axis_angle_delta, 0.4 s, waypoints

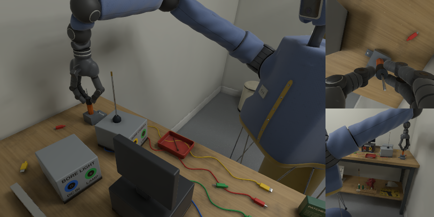R 915 -85 123, 5 -3 -100, 94 -34 6, 16, tips 0 -20 176, 15 17 178, -15 21 178. Base. Camera 715 666 552, -13 -83 -55, -99 13 3

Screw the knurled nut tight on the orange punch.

position: 0.0 -0.2 0.0; rotation: 0.00 0.01 1.00 27.7; gripper: 2.3; thumb: 0.0 -0.3 0.0; index: 0.0 0.5 0.0; middle: 0.0 0.3 0.0
base: 0.0 0.0 0.0
